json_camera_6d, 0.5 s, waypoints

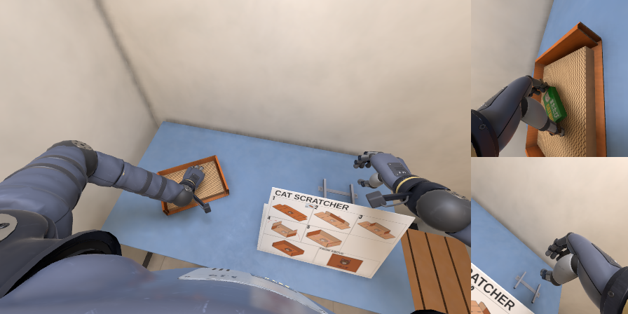R 359 47 569, 0 27 96, 2 -96 27, 31, tips 14 24 124, 21 69 125, 4 70 125, -13 70 122, -27 73 110. L -187 112 881, -37 27 89, -51 74 -44, 92, tips 15 7 124, 21 -100 126, 4 -100 125, -13 -101 122, -27 -98 106. Base. Head 12 57. Camera 849, 0 -54 -84
{"right": {"position": [0.359, 0.047, 0.569], "rotation": [-1.000, -0.016, 0.007, 0.017, -0.963, 0.269], "gripper": 0.031, "thumb": [0.014, 0.024, 0.124], "index": [0.021, 0.069, 0.125], "middle": [0.004, 0.070, 0.125], "ring": [-0.013, 0.070, 0.122], "little": [-0.027, 0.073, 0.110]}, "left": {"position": [-0.187, 0.112, 0.881], "rotation": [0.775, 0.615, 0.142, -0.508, 0.742, -0.438], "gripper": 0.092, "thumb": [0.015, 0.007, 0.124], "index": [0.021, -0.100, 0.126], "middle": [0.004, -0.100, 0.125], "ring": [-0.013, -0.101, 0.122], "little": [-0.027, -0.098, 0.106]}, "base": [0.000, 0.000, 0.000], "head": [0.209, 1.000]}

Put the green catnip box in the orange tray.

{"right": {"position": [0.359, 0.047, 0.569], "rotation": [-1.000, -0.017, 0.005, 0.017, -0.963, 0.269], "gripper": 0.031, "thumb": [0.015, 0.024, 0.124], "index": [0.021, 0.069, 0.125], "middle": [0.004, 0.069, 0.126], "ring": [-0.013, 0.070, 0.122], "little": [-0.027, 0.073, 0.110]}, "left": {"position": [-0.187, 0.099, 0.862], "rotation": [0.775, 0.615, 0.142, -0.508, 0.742, -0.438], "gripper": 0.093, "thumb": [0.015, 0.007, 0.124], "index": [0.021, -0.100, 0.126], "middle": [0.004, -0.101, 0.125], "ring": [-0.013, -0.102, 0.122], "little": [-0.028, -0.101, 0.105]}, "base": [0.000, 0.000, 0.000], "head": [0.209, 1.000]}
